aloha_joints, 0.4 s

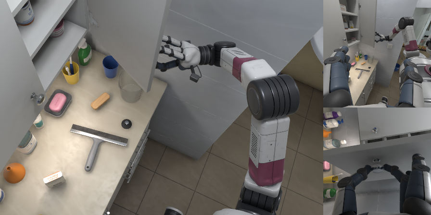R joints 158 20 -51 106 97 -91 -131, 513 -460 540, 84 54 0, 4 -6 100, 27, tips 0 -23 144, 23 86 142, 0 22 146, -23 80 144. L joints 159 89 75 140 -30 -36 79, 277 139 650, 32 -95 -7, -95 -32 0, 126, tips 0 76 145, 23 -74 147, 0 -74 147, -23 -74 147. Torso joints 332. Camera 377 73 1423, 5 -41 -91, -91 -40 13
[2.768, 1.559, 1.311, 2.440, -0.528, -0.620, 1.375, 1.00, 0.000, 0.076, 0.145, 0.023, -0.074, 0.147, 0.000, -0.074, 0.147, -0.023, -0.074, 0.147, 2.753, 0.341, -0.889, 1.855, 1.687, -1.596, -2.278, 0.21, 0.000, -0.023, 0.144, 0.023, 0.086, 0.142, 0.000, 0.022, 0.146, -0.023, 0.080, 0.144, 0.332]

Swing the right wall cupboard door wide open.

[2.769, 1.554, 1.312, 2.440, -0.530, -0.617, 1.380, 1.00, 0.000, 0.076, 0.145, 0.023, -0.074, 0.147, 0.000, -0.074, 0.147, -0.023, -0.074, 0.147, 2.733, 0.333, -1.031, 1.876, 1.845, -1.565, -2.175, 0.10, 0.000, 0.001, 0.134, 0.023, 0.086, 0.142, 0.000, -0.016, 0.127, -0.023, 0.080, 0.145, 0.332]
